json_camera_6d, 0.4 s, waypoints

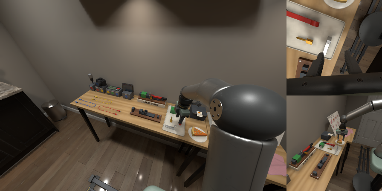R 248 163 666, 0 80 60, 5 60 -80, 44. Camera 688, 0 -80 -60
{"arm": {"position": [0.248, 0.163, 0.666], "rotation": [0.999, -0.029, 0.039, 0.048, 0.597, -0.801], "gripper": 0.044}}

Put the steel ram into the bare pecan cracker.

{"arm": {"position": [0.234, 0.204, 0.723], "rotation": [0.926, 0.228, -0.300, -0.377, 0.560, -0.738], "gripper": 0.044}}
